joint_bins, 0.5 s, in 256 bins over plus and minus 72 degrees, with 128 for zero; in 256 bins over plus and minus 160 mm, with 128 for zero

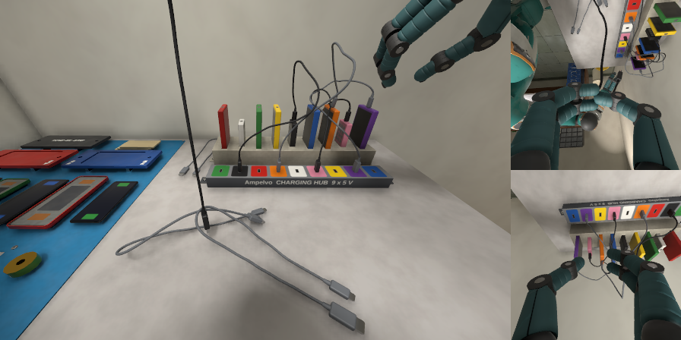R joints 77 73 -55 130 63 -86 -14, 472 -211 245, 58 -1 -82, 1 100 0, 32, tips 0 -25 146, 12 24 147, -12 24 147. L joints 87 64 -38 110 120 -79 -114, 381 57 409, 0 -65 -76, 99 -10 9, 0, tips 0 6 130, 12 -4 131, -12 -4 131. Torso joints 484. Base. Head 0 33. Camera 197 0 260, 84 0 -54, 0 -100 0

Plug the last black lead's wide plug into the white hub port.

128 128 128 128 128 128 128 64 128 128 128 128 128 128 128 128 128 128 128 128 128 128 128 128 0 128 128 128 128 128 128 128 128 128 128 128 128 128 128 128
